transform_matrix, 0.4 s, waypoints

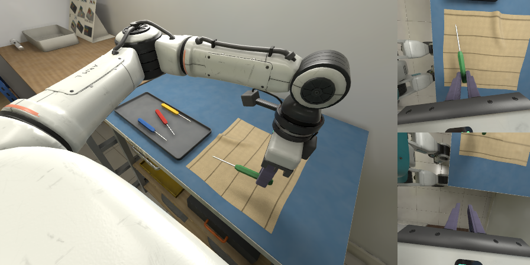R 347 -213 938, 0 1 -100, 100 -7 0, 24. L 395 44 864, -1 1 -100, 99 13 -1, 15. Base. Camera 135 48 1234, 56 42 -72, 60 -80 0
right matrix: 0.074 0.997 0.003 0.347 0.997 -0.074 0.007 -0.213 0.007 0.003 -1.000 0.938; gripper: 0.024
left matrix: -0.130 0.992 -0.007 0.395 0.991 0.130 0.008 0.044 0.009 -0.006 -1.000 0.864; gripper: 0.015
base: 0.000 0.000 0.000

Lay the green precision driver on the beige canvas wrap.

right matrix: 0.081 0.997 -0.004 0.347 0.997 -0.081 -0.002 -0.213 -0.002 -0.004 -1.000 0.938
left matrix: 0.072 0.997 -0.003 0.389 0.997 -0.072 -0.004 0.023 -0.004 -0.002 -1.000 0.818; gripper: 0.001
